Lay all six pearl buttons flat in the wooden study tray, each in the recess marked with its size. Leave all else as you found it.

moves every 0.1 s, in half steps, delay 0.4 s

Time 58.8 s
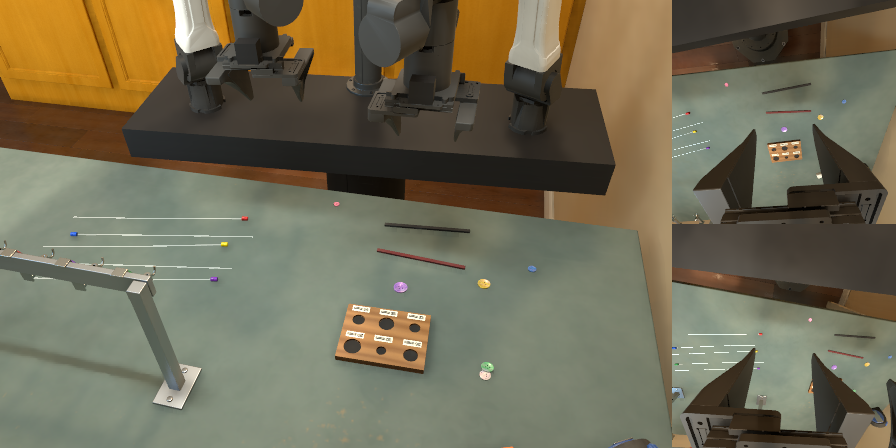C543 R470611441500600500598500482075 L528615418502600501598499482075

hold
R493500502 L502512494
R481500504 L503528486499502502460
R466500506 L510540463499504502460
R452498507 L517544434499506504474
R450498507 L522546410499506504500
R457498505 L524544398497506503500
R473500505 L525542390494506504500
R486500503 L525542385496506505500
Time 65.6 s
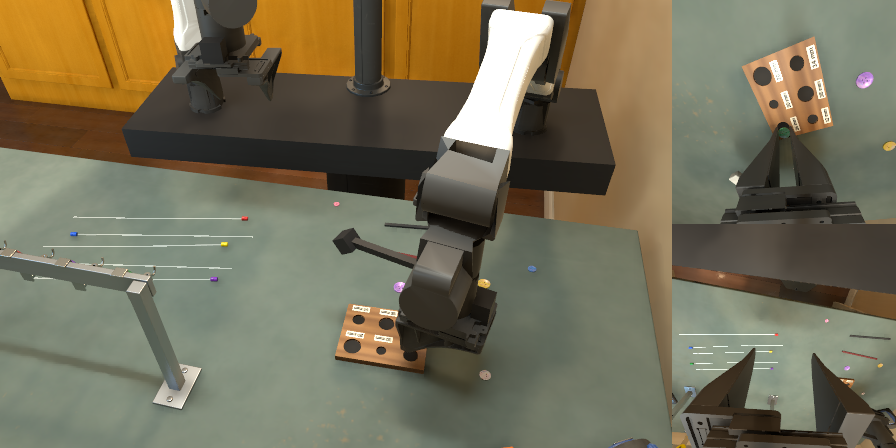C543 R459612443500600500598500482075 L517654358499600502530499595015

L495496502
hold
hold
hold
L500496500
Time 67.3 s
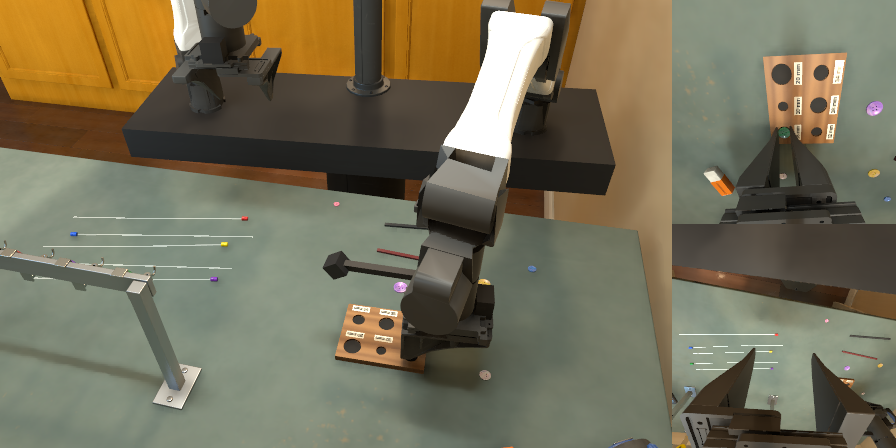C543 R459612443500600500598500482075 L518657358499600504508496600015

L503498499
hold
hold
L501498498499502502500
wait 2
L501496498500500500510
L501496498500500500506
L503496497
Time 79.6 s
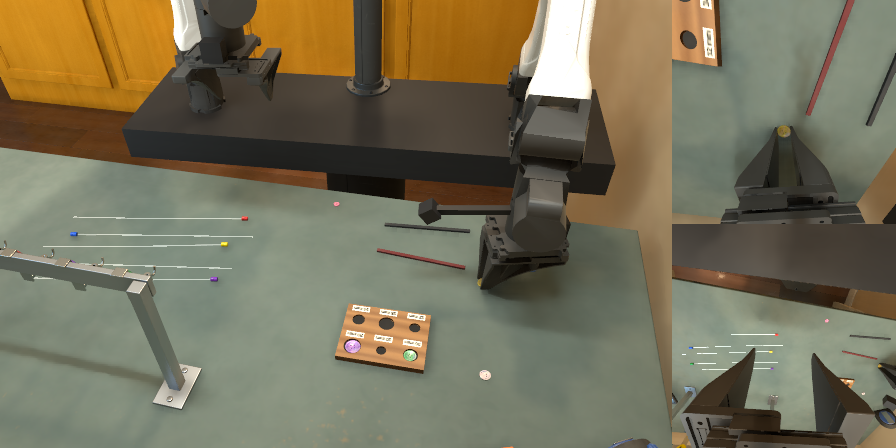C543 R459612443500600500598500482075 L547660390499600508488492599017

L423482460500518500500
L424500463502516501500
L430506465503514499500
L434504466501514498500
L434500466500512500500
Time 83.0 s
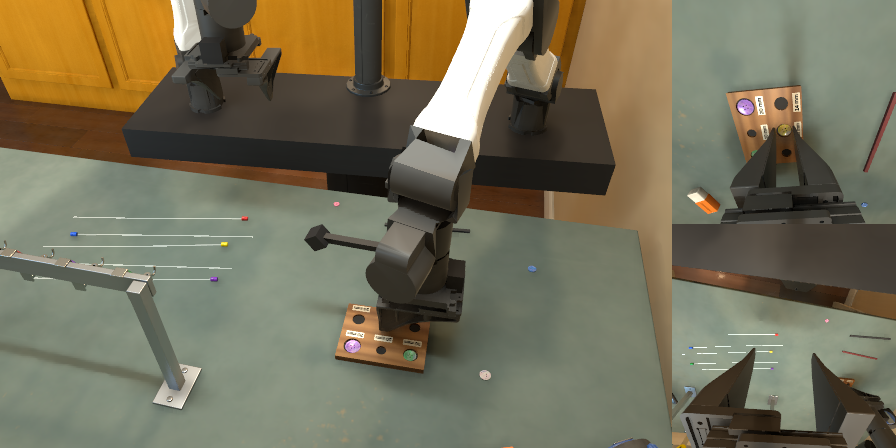C543 R459612443500600500598500482075 L512657371501600508513492599023

L588482437497474501500
L583488440497476501500
L573498444497480501500
L561518457499486502500
L549534467502488501500
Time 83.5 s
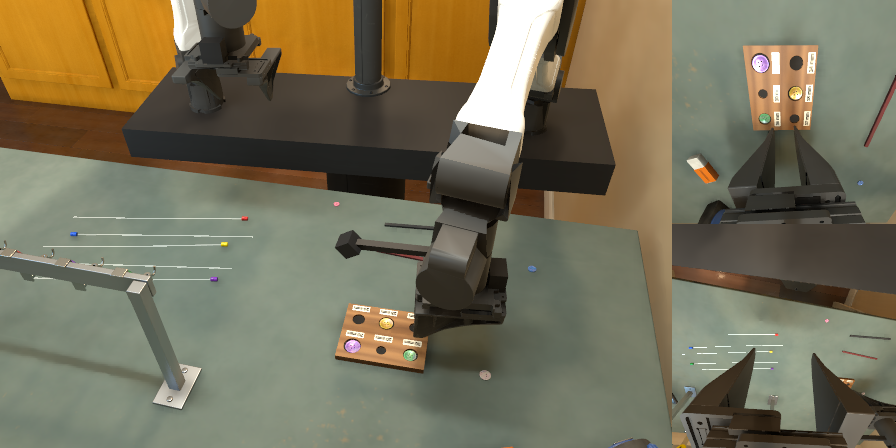C543 R459612443500600500598500482075 L527652362501600509500491600026

L534540483
L518534492502496501500
L510522497
hold
hold
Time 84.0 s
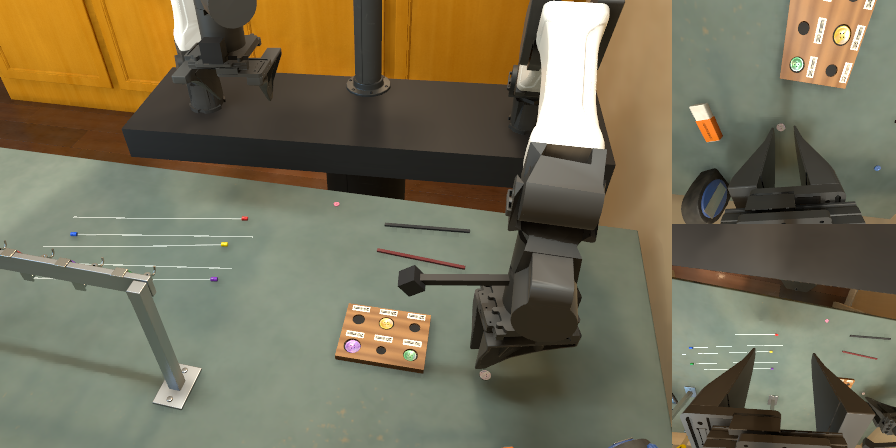C543 R459612443500600500598500482075 L540655352500600508488492599026

L501508503
hold
L506516500502496501500
L506526500502494501500
L504532501
L501530503
L501520503
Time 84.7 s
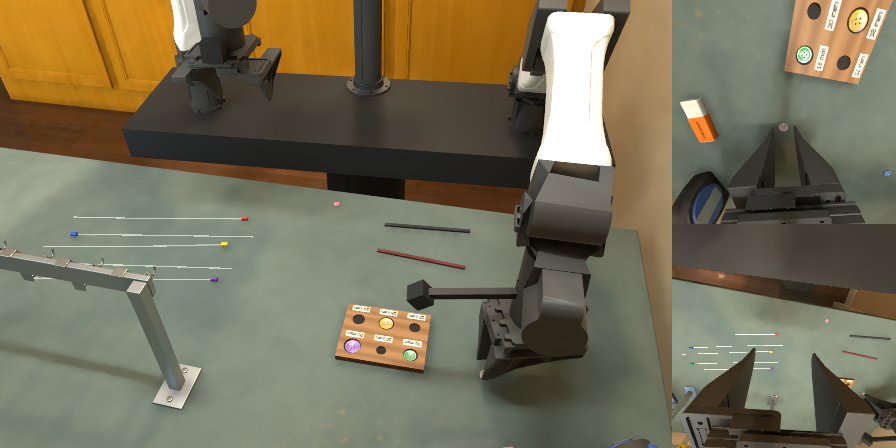C543 R459612443500600500598500482075 L541657351499600507486493599026

L503514503500498500485
hold
hold
L504516501503498499496
L502516501
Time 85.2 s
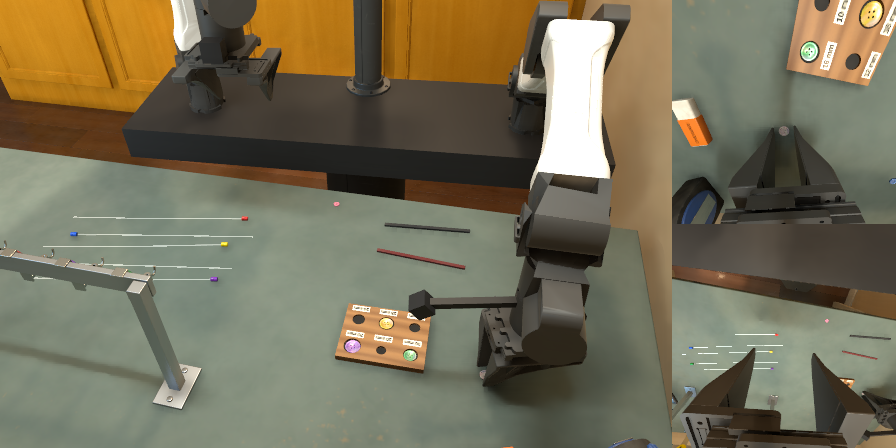C543 R459612443500600500598500482075 L541660351499600507485493599026

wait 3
L493488502500502500500
L483460504497504501500
L466442515497510501500
L443436525497516501500
L420450536497522501500
L407470546497526501500
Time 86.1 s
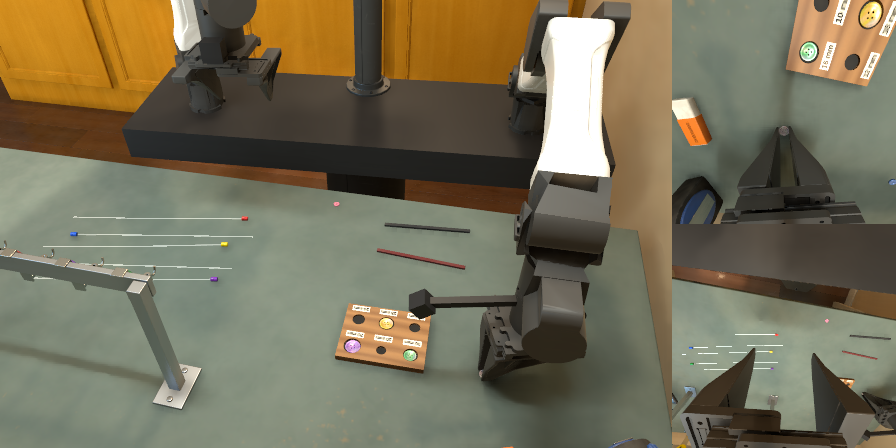C543 R459612443500600500598500482075 L540660352499600507485493599013

L403486553498528499500
L405494558501526498500
L413500554501524498500
L424506548501522498500
L437518536501518498500
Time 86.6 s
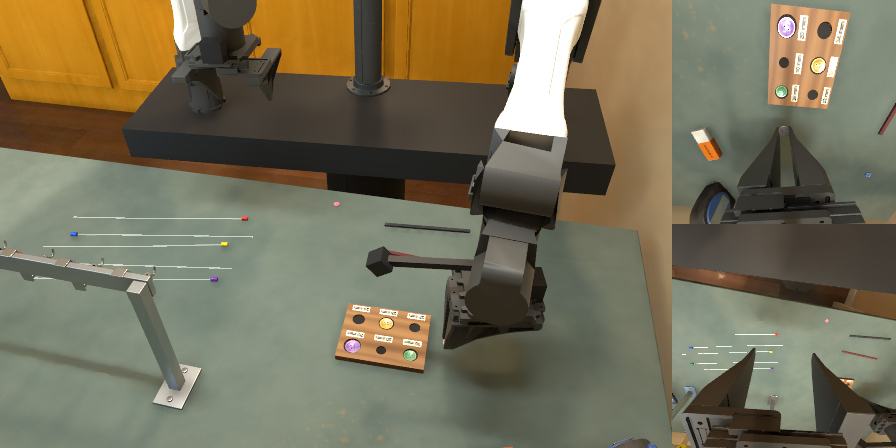C543 R459612443500600500598500482075 L525651360499600507501493600013

L451532528503514499500
L468538522503510499500
L482534514501506498500
L491522507
hold
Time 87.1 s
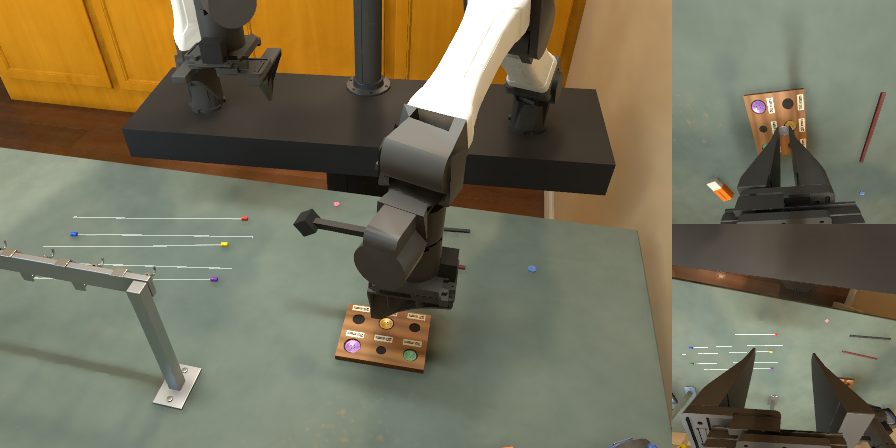C543 R459612443500600500598500482075 L507651370501600507517493598013

hold
hold
L500512506501502498500
L502514507501504498500
L502516507
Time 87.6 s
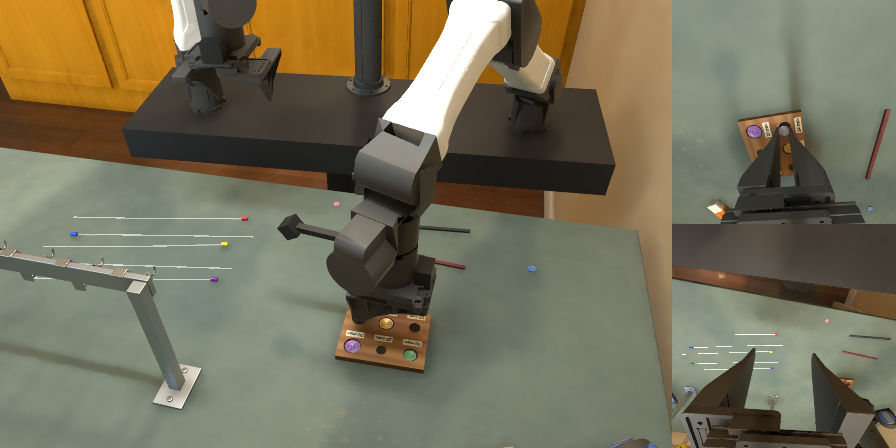C543 R459612443500600500598500482075 L503656373501600507521493597013

hold
L499510504
hold
hold
L501506503
hold
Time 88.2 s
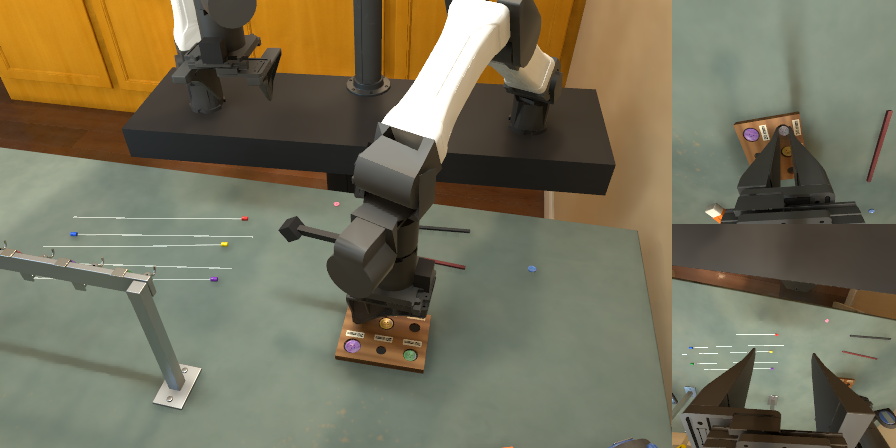C543 R459612443500600500598500482075 L503658373501600507523493597013

L499508502503496499500
L501508503503490497500
L499506504501490496500
hold
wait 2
L503506503501500498510
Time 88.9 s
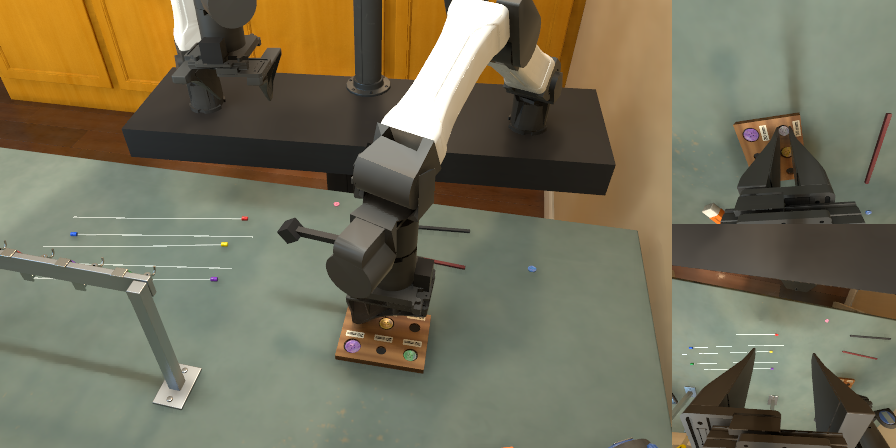C543 R459612443500600500598500482075 L503658373502600508518492598013

L503506503501500498506
hold
hold
hold
hold
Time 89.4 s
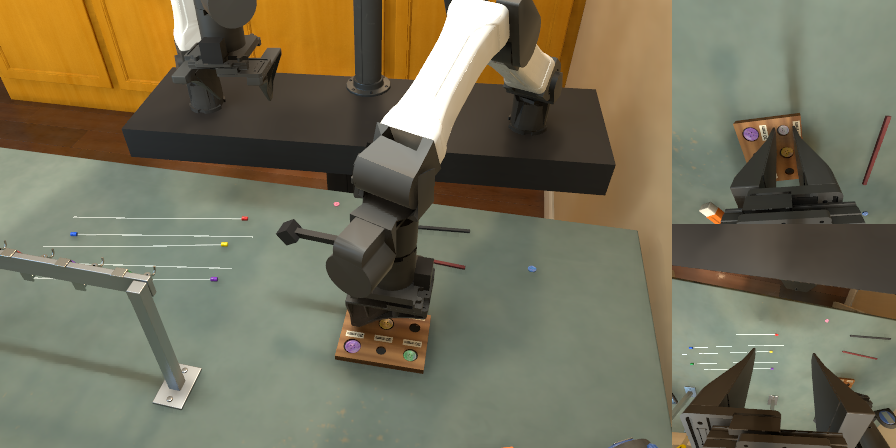C543 R459612443500600500598500482075 L503658373502600508517492598021

L509482499500500500500
L516462498497498501504
L529454507497496501500
L543460512498494499500
L552474516500494500500
L554488516500494500500
L557494520500492500500
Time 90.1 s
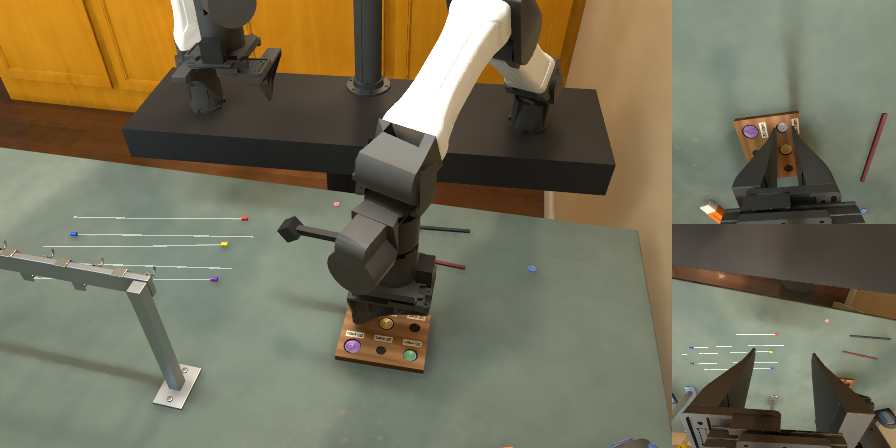C543 R459612443500600500598500482075 L504655373501600508517492598023

L557496524500490500500
L562494524500490500500
L567494526500488500500
L573494528499486502500
L576496531499486502500
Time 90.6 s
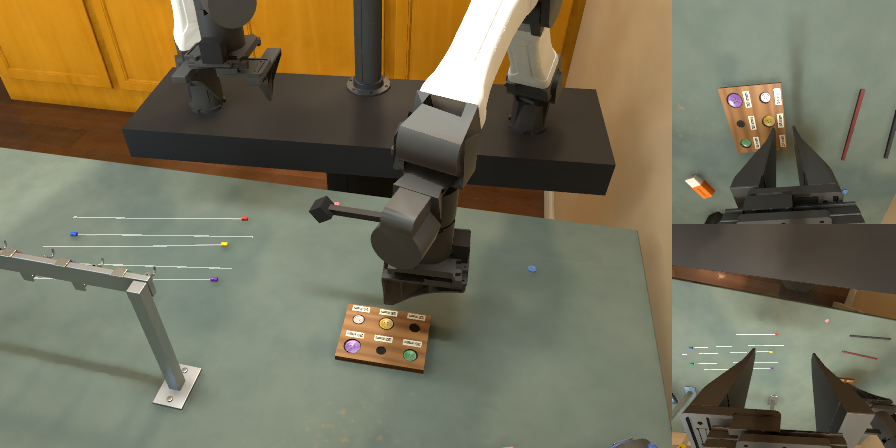C543 R459612443500600500598500482075 L516651377501600508511492599023

L583496534500482500500
L588496534500480500500
L596498539499476502500
L599498542499472502500
L596500545500472500500
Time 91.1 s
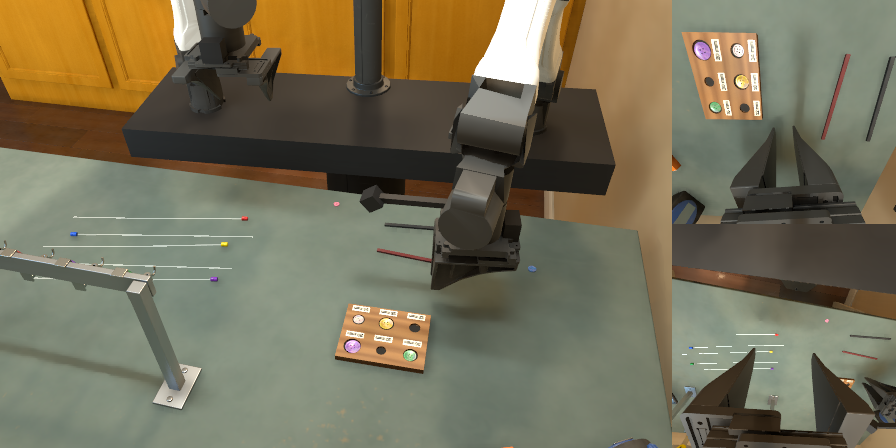C543 R459612443500600500598500482075 L533651384500600507500493600023

L587502542500474500500
L568514535501478503500
L551524524501482503500
L533532515502488501500
L518530509502494501500
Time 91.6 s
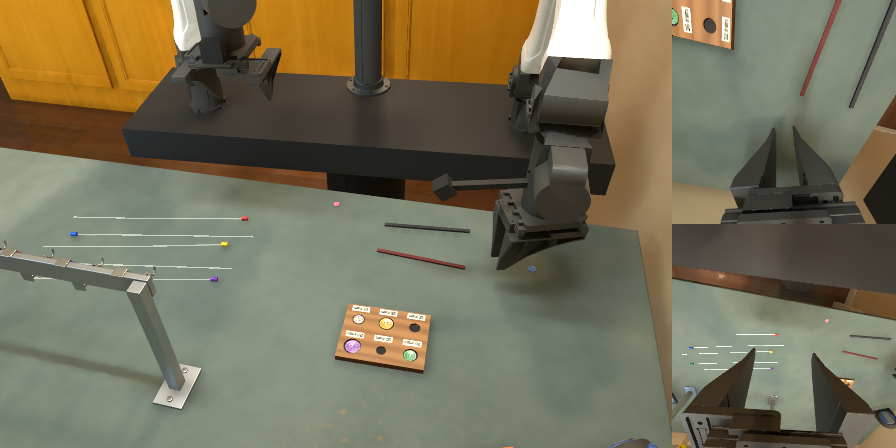C543 R459612443500600500598500482075 L556651393499600507478493597023

L507522505
hold
hold
hold
L504514501502500501500
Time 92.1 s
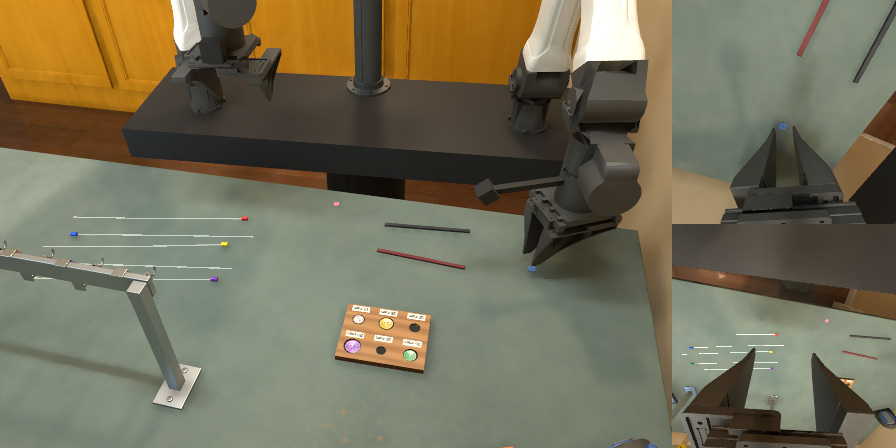C543 R459612443500600500598500482075 L565656397498600507467493594023

L506524500
L506526502
L501522503
hold
L502510501502500501487
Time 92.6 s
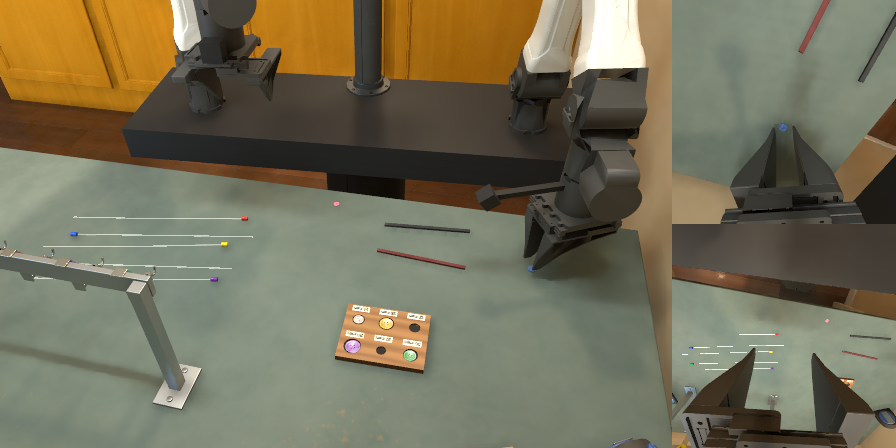C543 R459612443500600500598500482075 L566659396498600508467492594023

L502510501
L499510504502500501500
L500510504502500501497
L502510505502498501497
hold
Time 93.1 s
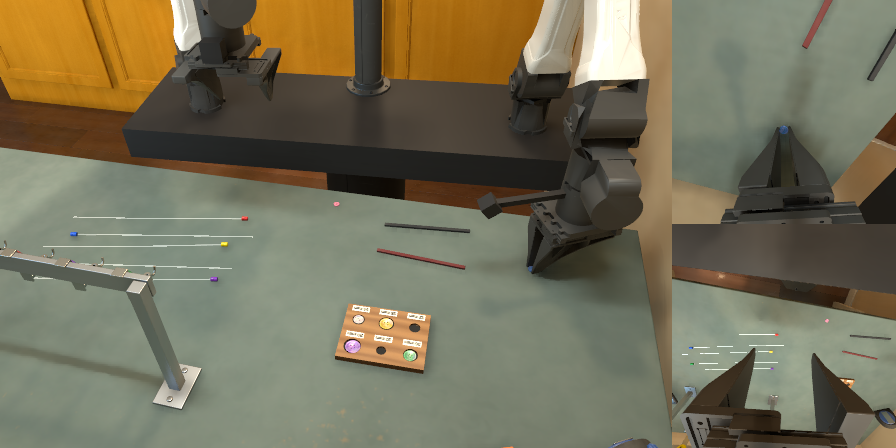C543 R459612443500600500598500482075 L566660396498600507467492594011

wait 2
L495486502500502500500
L489462496500504500500
L469446480500510500500
L446446462497518501500
L426460448497524501500
L416480446500526500500
L413496447503524499500
L417502453503520499500
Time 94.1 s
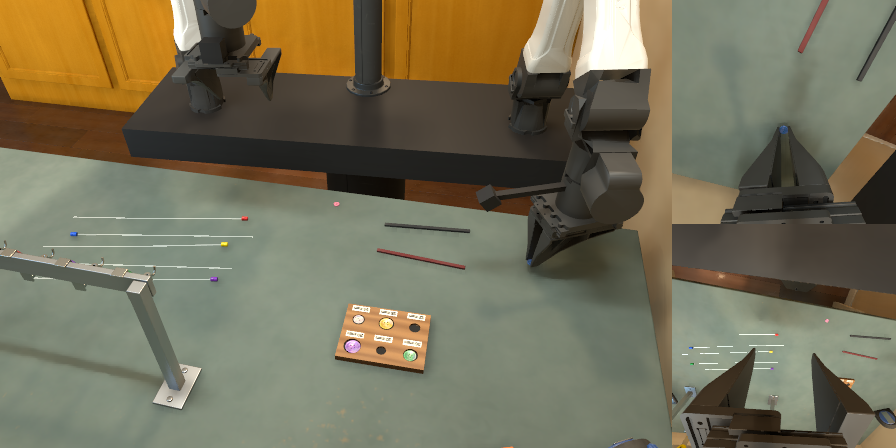C543 R459612443500600500598500482075 L562654395498600509471491595011

L423504456501518498500
L428504458498516499500
L431504461500514500500
L435504462501512498500
L440504462501512498500
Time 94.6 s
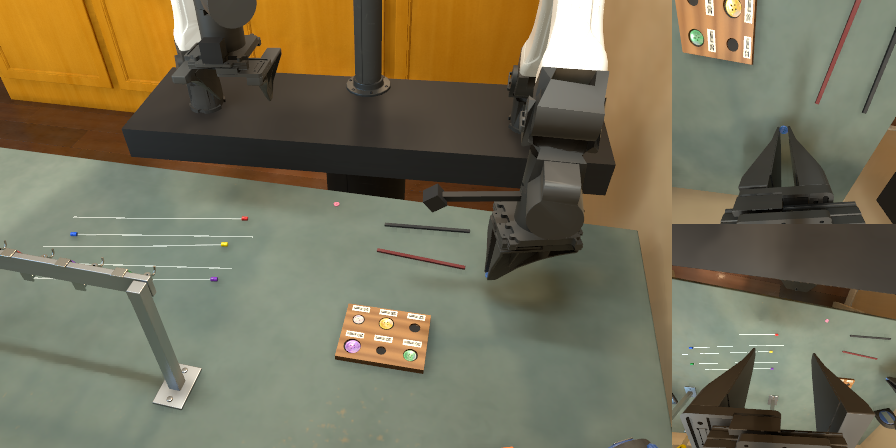C543 R459612443500600500598500482075 L543650382499600508490492599011

L443506463500510500500
L452516469500508500500
L462528477501506498500
L476534489501504498500
L487532499
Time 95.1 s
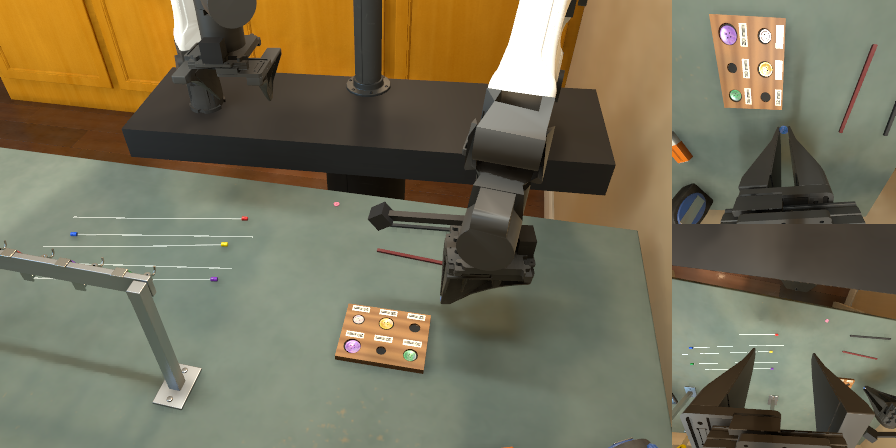C543 R459612443500600500598500482075 L528650373500600508501492600011

L495522502500502500500
hold
hold
hold
L498512506
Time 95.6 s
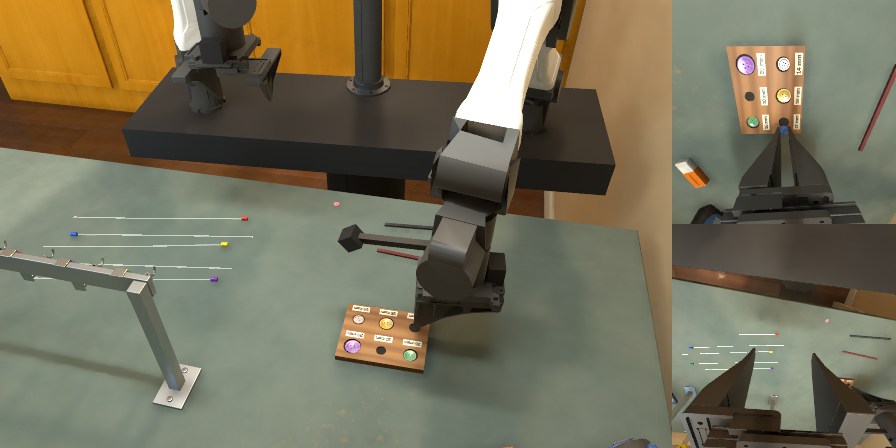C543 R459612443500600500598500482075 L522656369501600508505492600011

L498516506503500499500
L498520506
L499518504
hold
hold
hold
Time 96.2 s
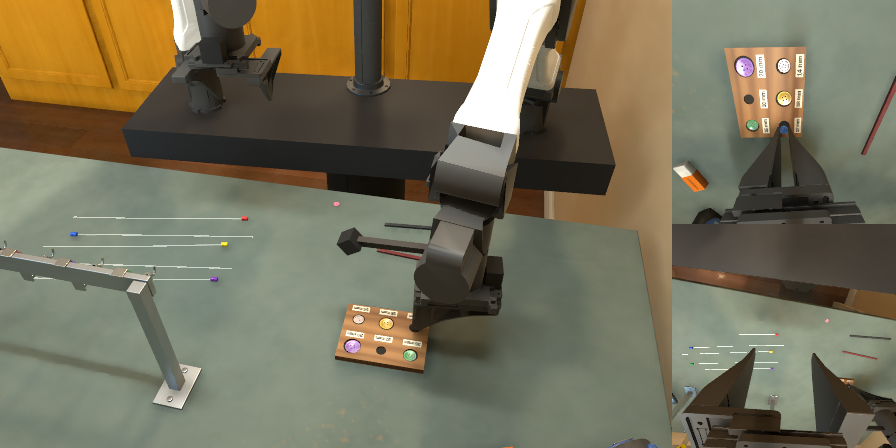C543 R459612443500600500598500482075 L521657369500600508505492600011

L497506503500498500500
hold
L497508503
hold
hold
L497506503501500498506
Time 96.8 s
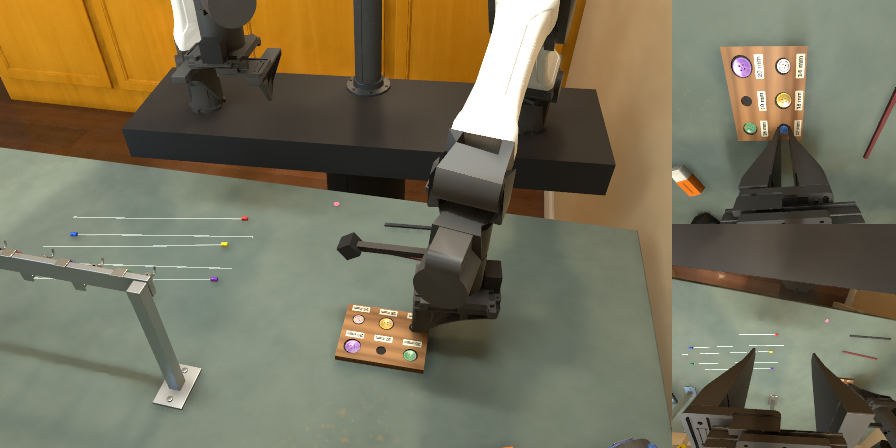C543 R459612443500600500598500482075 L521658369500600508504492600011

hold
L497506503500500500500
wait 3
L495482507500502500500
L490458515499504502504
L481450540497510501500
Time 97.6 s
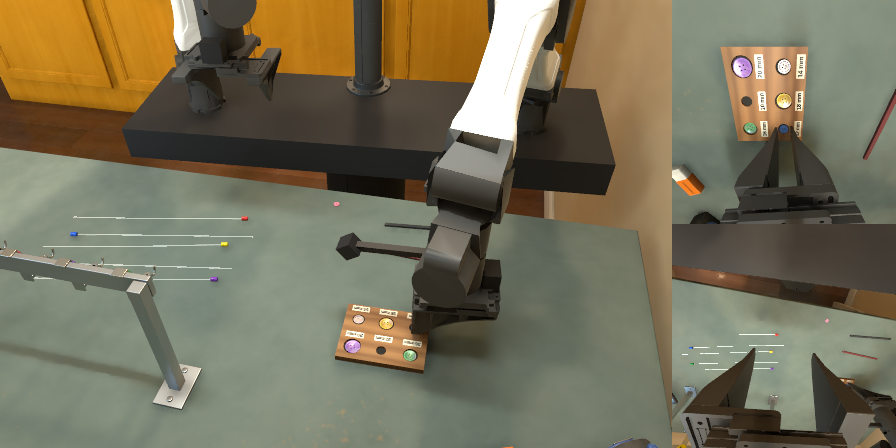C543 R459612443500600500598500482075 L521658369501600508504492600017

L469456563497516501500
L464472589500520500500
L462486599500522500500
L463496608500526500500
L462498612500528500500
L459498617500530500500
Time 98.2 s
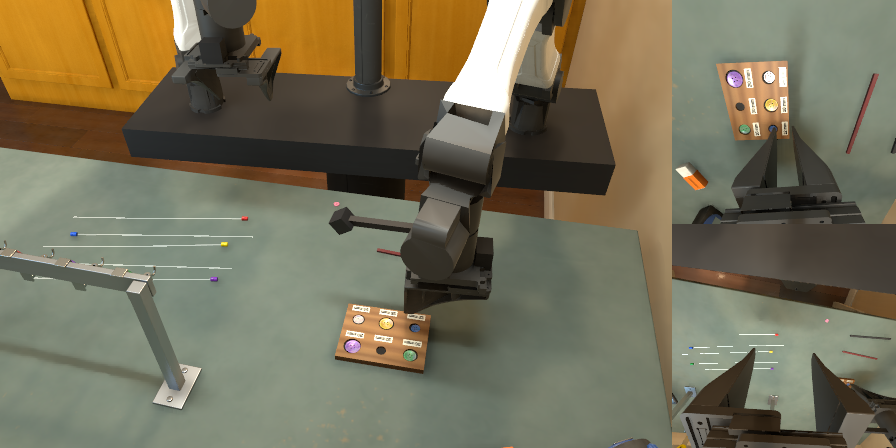C543 R459612443500600500598500482075 L518652376501600507510493599021

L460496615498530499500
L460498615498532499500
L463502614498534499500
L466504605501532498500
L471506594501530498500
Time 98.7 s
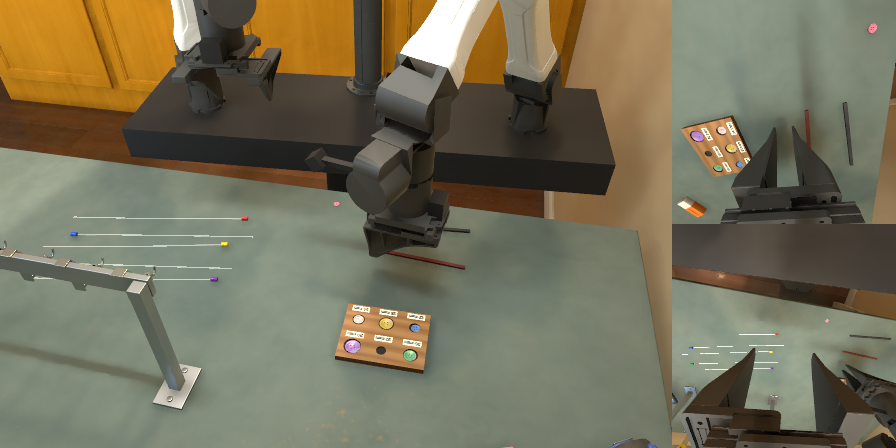C543 R459612443500600500598500482075 L508650404502600507533493594021

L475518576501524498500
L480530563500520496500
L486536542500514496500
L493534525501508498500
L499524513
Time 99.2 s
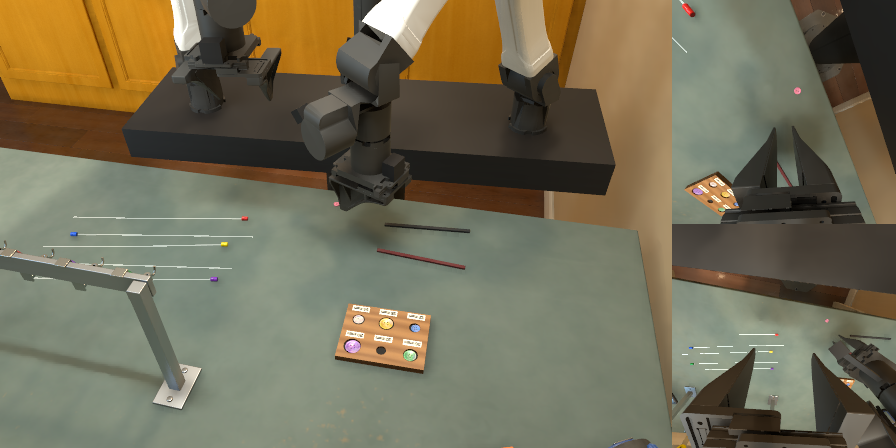C543 R459612443500600500598500482075 L499651428504600507557492582021

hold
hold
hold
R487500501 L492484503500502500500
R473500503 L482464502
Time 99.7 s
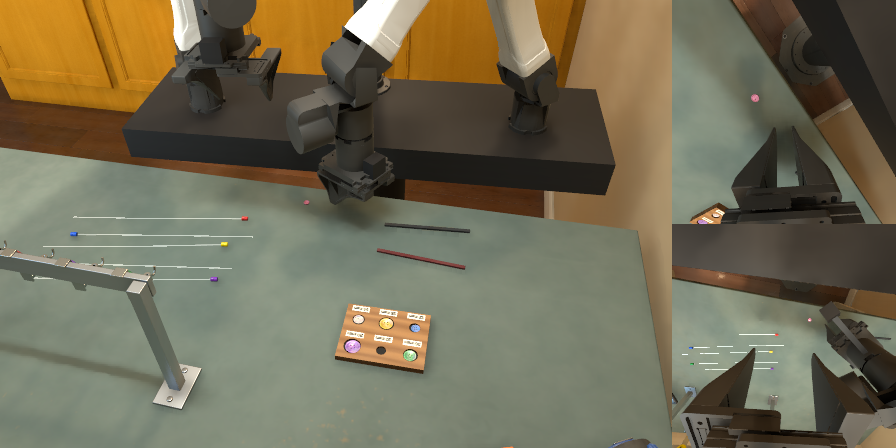C543 R459612443500600500598500482075 L497657435505600506563492577021

R455498506 L461462502497506501500
R443498508 L444472502497508501500
R434498511 L431488501500510500500
R434498511 L429502501501510498500
R444498511 L437518502501508498500
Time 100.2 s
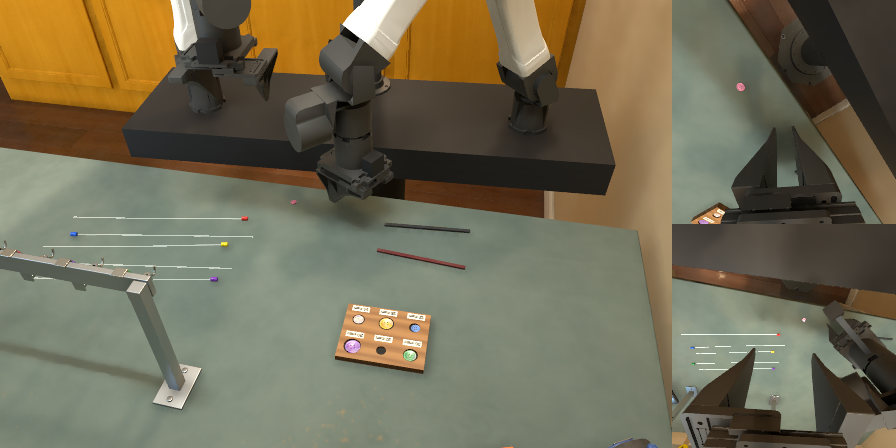C543 R455612443500600500598500482075 L495654436506600507564491576021

R460500510 L451530505500508500500
R477500510 L472536506
R489500506 L490534509501504498500
hold
L499512504
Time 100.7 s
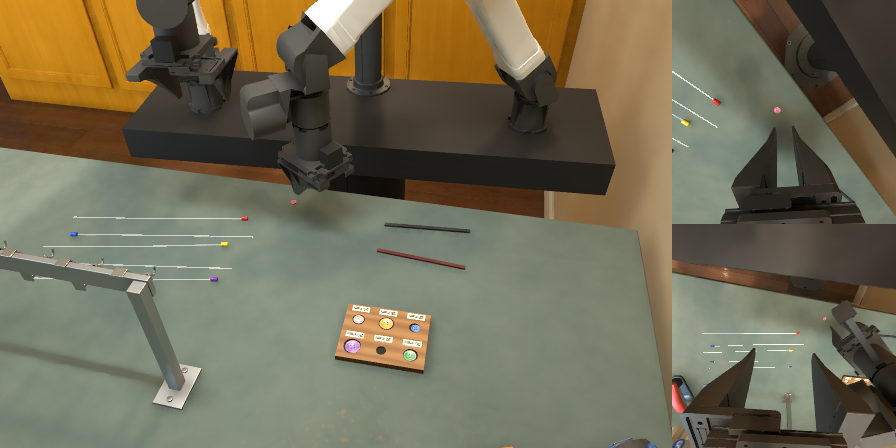C543 R442611444500600500598500482075 L480653436505600505569493572021

hold
hold
L502514505501500498500
L503522508501498498500
L506526507
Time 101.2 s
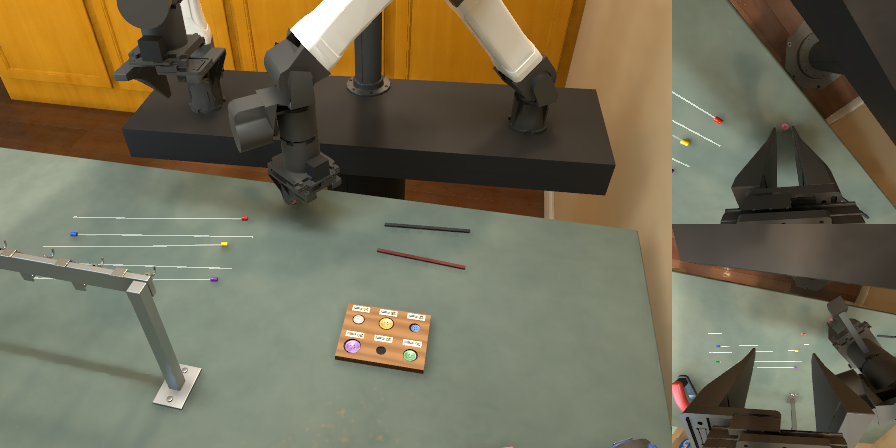C543 R439612445499600500598500482075 L477657437505600505571492570021

L505524504
L505522504500500500488
hold
hold
L512522509502500494497
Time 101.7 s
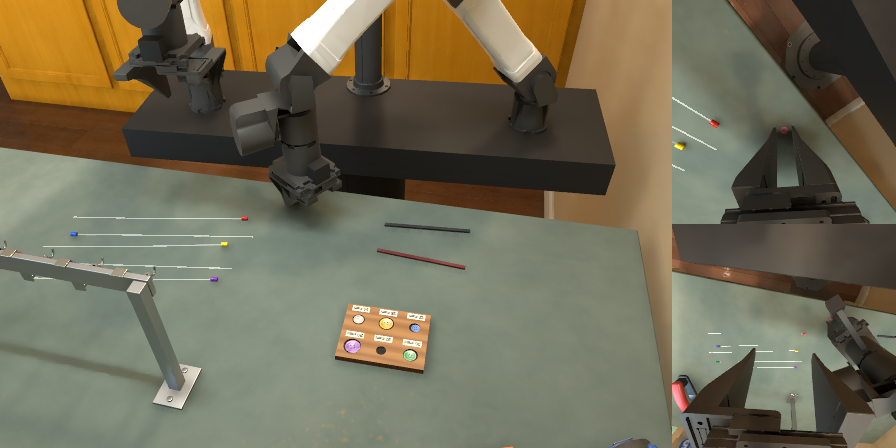C543 R439612445499600500598500482075 L477659437506600505570492571021

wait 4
L506488496501498498500
L505456482499496502500
L513440456497490503500
L524440421496480505500
L535462398496472505500
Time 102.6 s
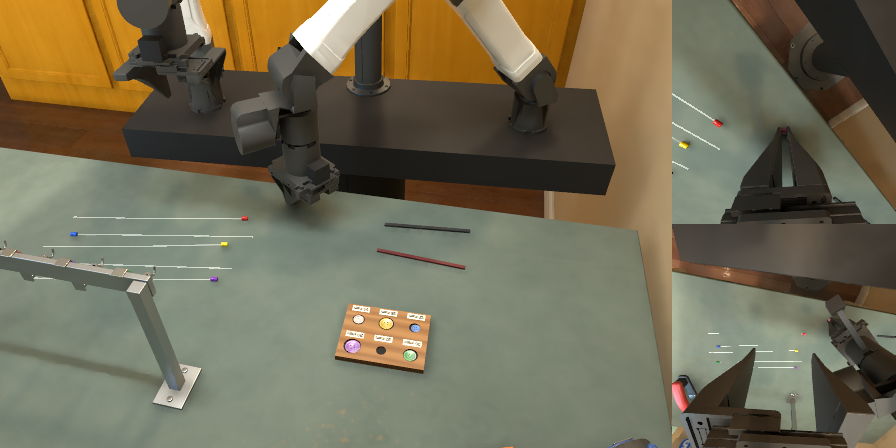C543 R439612445499600500598500482075 L477659436503600505570494571008

L543486388499470504500
L549498388499470502500
L550496386499470502500
L550496386499470502500
L552500387499470502500
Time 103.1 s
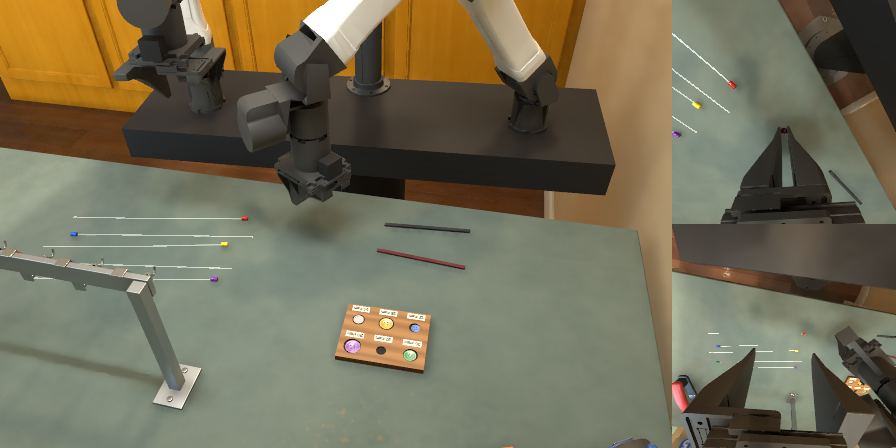C543 R439612445499600500598500482075 L483651422503600504559495580008

L554502388499472502500
L554504388499474502500
L552502387499474502500
L550502391501476503500
L544500401501480503500
